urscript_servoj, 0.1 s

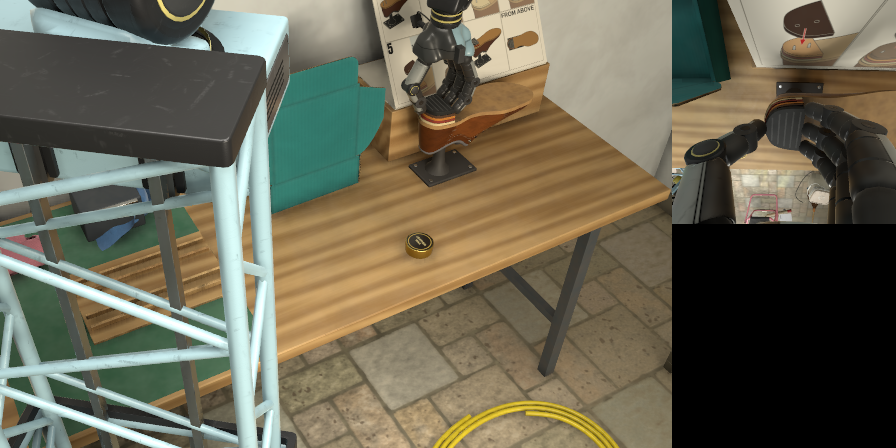R joints 16 88 -7 52 11 41 28, 845 -279 195, 0 0 -100, 60 -80 0, 46, tips 0 -36 176, 30 35 178, 0 34 178, -30 33 178. Torso joints 954. Base. Camera -554 -277 1095, 74 10 -67, 16 -99 2
servoj([0.2824, 1.5284, -0.1308, 0.9081, 0.1995, 0.7175, 0.4888])
rq_move(177)
set_thumb([0.000, -0.036, 0.176])
set_index([0.030, 0.035, 0.178])
set_middle([0.000, 0.034, 0.178])
set_ring([-0.030, 0.033, 0.178])
set_torso([0.954])
set_base([0.000, 0.000, 0.0000])

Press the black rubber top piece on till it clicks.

servoj([0.2827, 1.5241, -0.1302, 0.9123, 0.1994, 0.7168, 0.4870])
rq_move(198)
set_middle([0.000, 0.035, 0.179])
set_ring([-0.030, 0.034, 0.178])
set_base([0.000, 0.000, -0.0001])
